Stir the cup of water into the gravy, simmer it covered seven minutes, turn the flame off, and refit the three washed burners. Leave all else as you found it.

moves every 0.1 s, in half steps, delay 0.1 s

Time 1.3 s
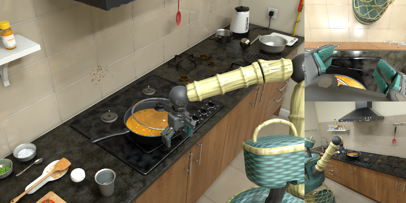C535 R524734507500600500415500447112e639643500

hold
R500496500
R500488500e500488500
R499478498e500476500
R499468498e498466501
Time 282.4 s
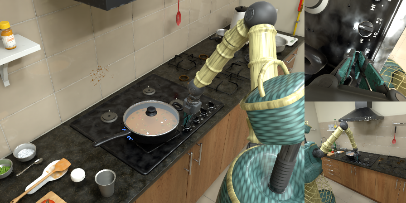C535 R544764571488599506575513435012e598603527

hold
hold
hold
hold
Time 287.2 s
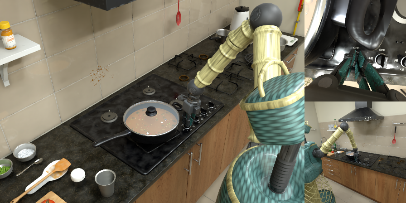C535 R543763571488599507580505560011e603605528

hold
hold
hold
hold
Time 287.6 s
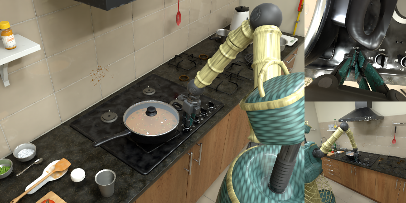C535 R543763571488599507580505560011e603605528

hold
hold
hold
hold
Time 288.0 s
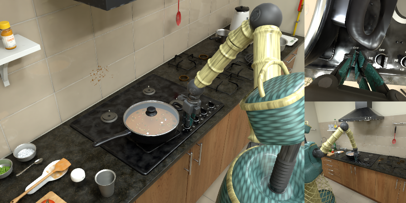C535 R543763571488599507580505560011e603605528

hold
hold
hold
hold
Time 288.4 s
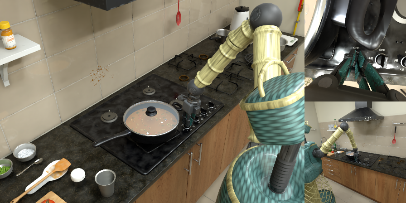C535 R543763571488599507580505560011e603605528

hold
hold
hold
hold
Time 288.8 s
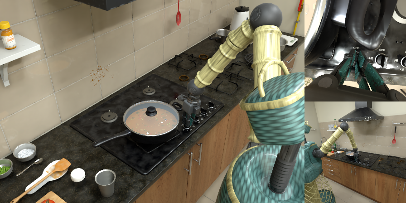C535 R543763571488599507580505560011e603605528

hold
hold
hold
hold
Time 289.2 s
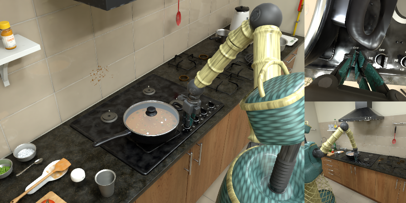C535 R543763571488599507580505560011e603605528

hold
hold
hold
hold
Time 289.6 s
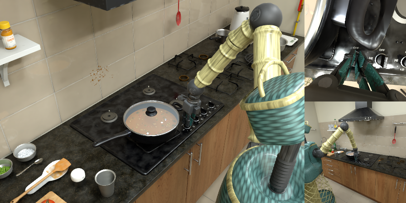C535 R543763571488599507580505560011e603605528

hold
hold
hold
hold
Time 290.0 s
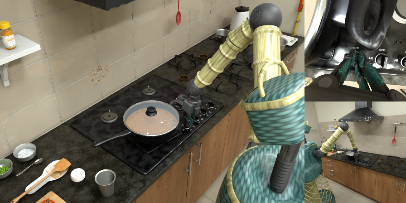C535 R543763571488599507580505560011e603605528

hold
hold
hold
hold
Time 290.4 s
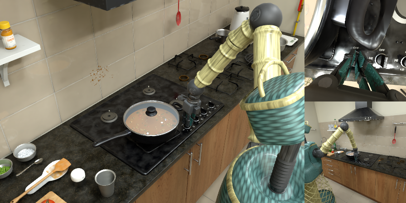C535 R543763571488599507580505560011e603605528

hold
hold
hold
hold
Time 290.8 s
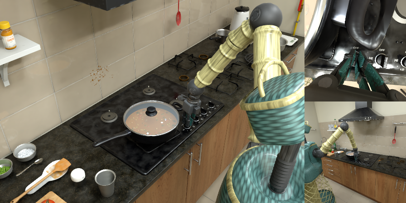C535 R543763571488599507580505560011e603605528

hold
hold
hold
hold
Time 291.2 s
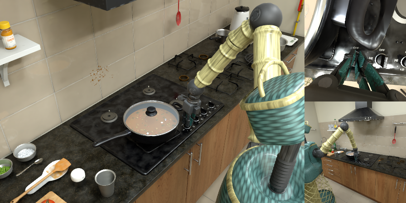C535 R543763571488599507580505560011e603605528

hold
hold
hold
hold
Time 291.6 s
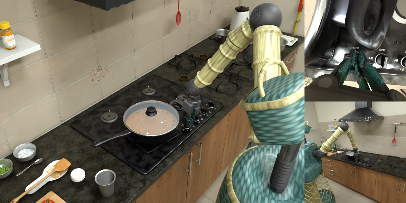C535 R543763571488599507580505560011e603605528

hold
hold
hold
hold
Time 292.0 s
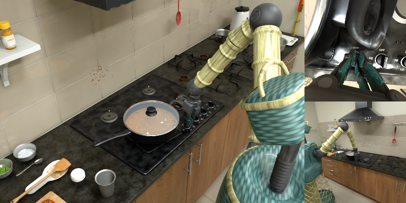C535 R543763571488599507580505560011e603605528

hold
hold
hold
hold
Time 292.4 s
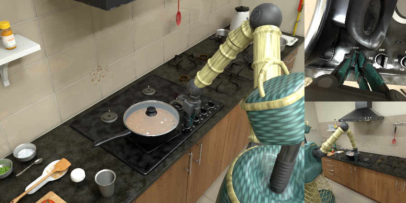C535 R543763571488599507580505560011e603605528

hold
hold
hold
hold
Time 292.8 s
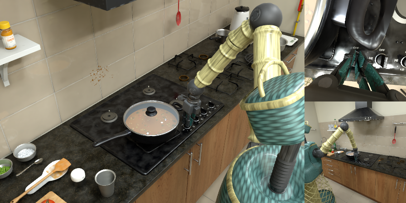C535 R543763571488599507580505560011e603605528

hold
hold
hold
hold
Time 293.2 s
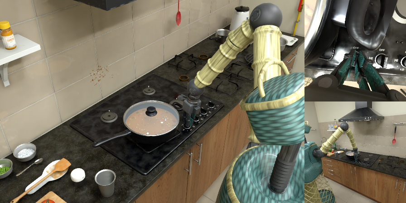C535 R543763571488599507580505560011e603605528

hold
hold
hold
hold
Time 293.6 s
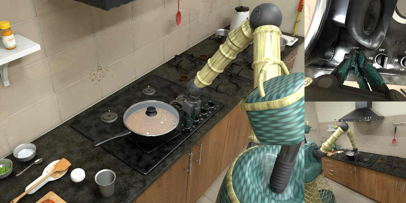C535 R543763571488599507580505560011e603605528

hold
hold
hold
hold
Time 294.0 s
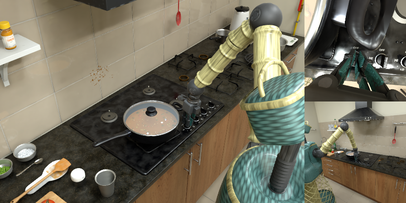C535 R543763571488599507580505560011e603605528

hold
hold
hold
hold
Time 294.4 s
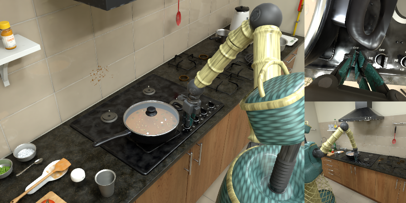C535 R543763571488599507580505560011e603605528

hold
hold
hold
hold
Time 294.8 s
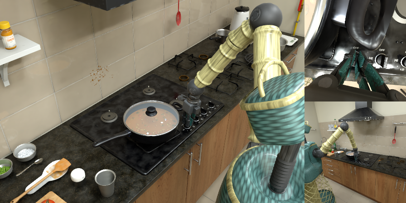C535 R543763571488599507580505560011e603605528

hold
hold
hold
hold
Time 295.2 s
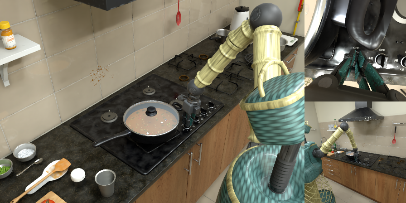C535 R543763571488599507580505560011e603605528

hold
hold
hold
hold
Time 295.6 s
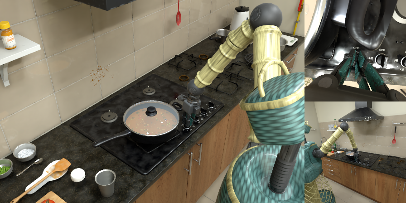C535 R543763571488599507580505560011e603605528

hold
hold
hold
hold
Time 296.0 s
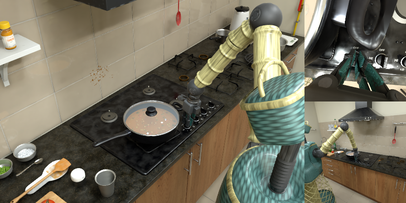C535 R543763571488599507580505560011e603605528

hold
hold
hold
hold
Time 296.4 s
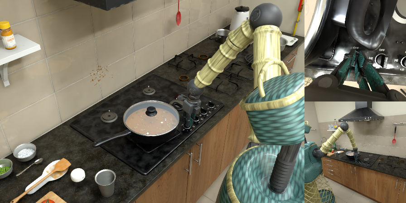C535 R543763571488599507580505560011e603605528

hold
hold
hold
hold
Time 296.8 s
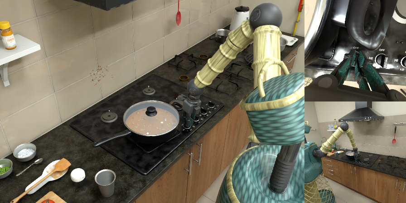C535 R543763571488599507580505560011e603605528

hold
hold
hold
hold
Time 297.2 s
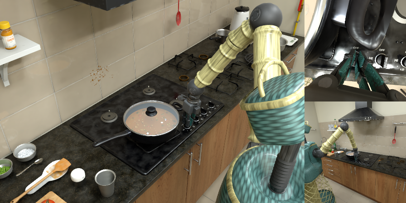C535 R543763571488599507580505560011e603605528

hold
hold
hold
hold
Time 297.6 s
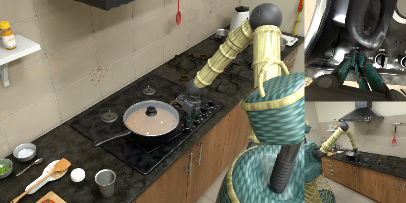C535 R543763571488599507580505560011e603605528

hold
hold
hold
hold
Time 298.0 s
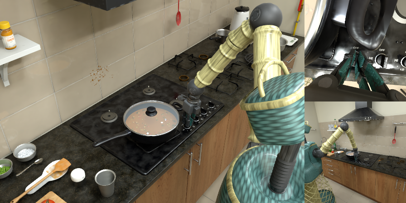C535 R543763571488599507580505560011e603605528

hold
hold
hold
hold
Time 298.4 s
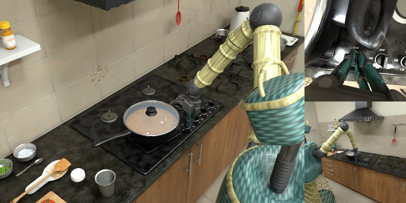C535 R543763571488599507580505560011e603605528

hold
hold
hold
hold
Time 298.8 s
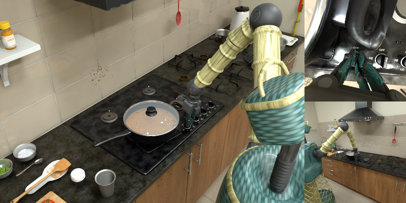C535 R543763571488599507580505560011e603605528

hold
hold
hold
hold
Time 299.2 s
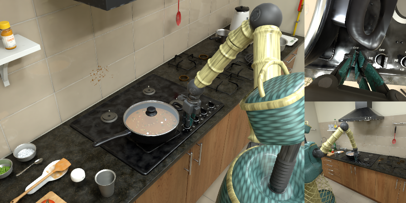C535 R543763571488599507580505560011e603605528

hold
hold
hold
hold
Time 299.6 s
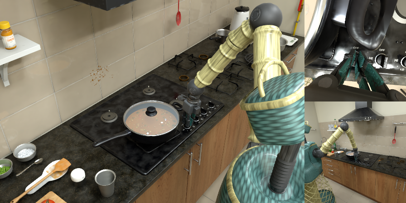C535 R543763571488599507580505560011e603605528

hold
hold
hold
hold
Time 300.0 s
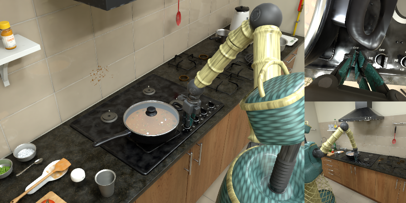C535 R543763571488599507580505560011e603605528

hold
hold
hold
hold
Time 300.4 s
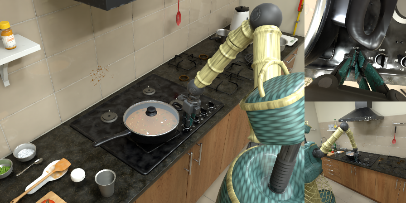C535 R543763571488599507580505560011e603605528

hold
hold
hold
hold
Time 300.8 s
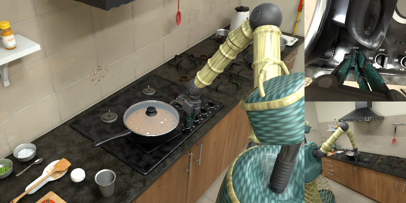C535 R543763571488599507580505560011e603605528

hold
hold
hold
hold
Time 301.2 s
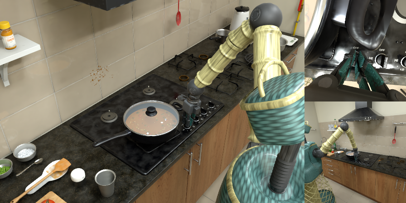C535 R543763571488599507580505560011e603605528

hold
hold
hold
hold
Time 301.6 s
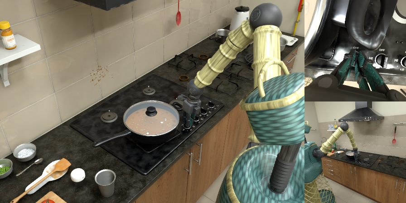C535 R543763571488599507580505560011e603605528

hold
hold
hold
hold
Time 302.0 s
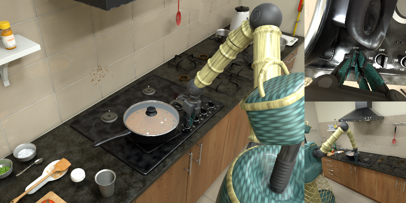C535 R543763571488599507580505560011e603605528

hold
hold
hold
hold
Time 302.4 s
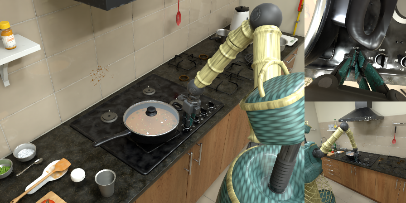C535 R543763571488599507580505560011e603605528

hold
hold
hold
hold
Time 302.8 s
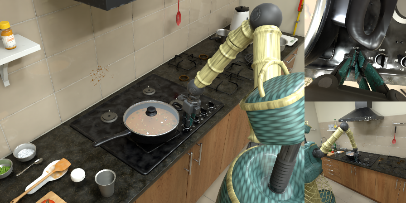C535 R543763571488599507580505560011e603605528

hold
hold
hold
hold
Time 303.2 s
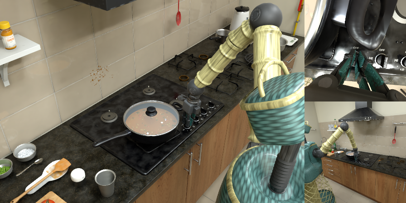C535 R543763571488599507580505560011e603605528

hold
hold
hold
hold
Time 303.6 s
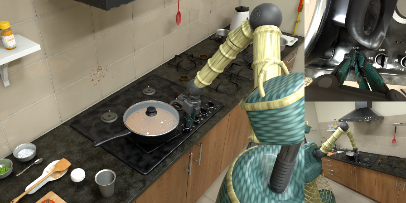C535 R543763571488599507580505560011e603605528

hold
hold
hold
hold
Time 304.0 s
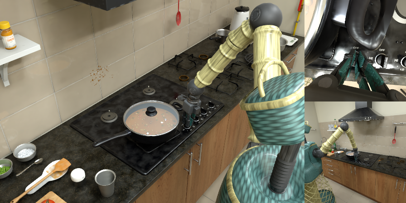C535 R543763571488599507580505560011e603605528

hold
hold
hold
hold
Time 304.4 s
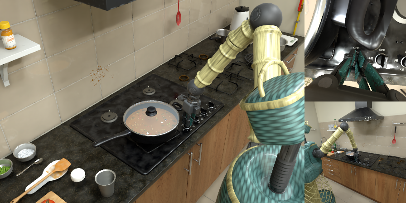C535 R543763571488599507580505560011e603605528

hold
hold
hold
hold
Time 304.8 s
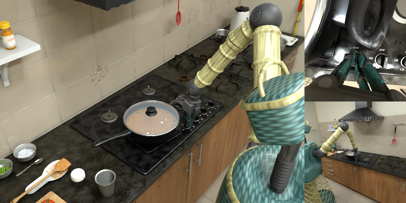C535 R543763571488599507580505560011e603605528

hold
hold
hold
hold
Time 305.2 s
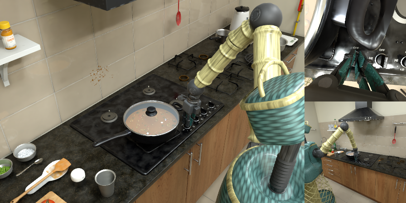C535 R543763571488599507580505560011e603605528

hold
hold
hold
hold
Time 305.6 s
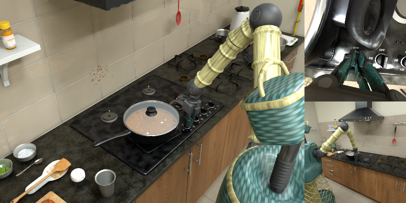C535 R543763571488599507580505560011e603605528

hold
hold
hold
hold
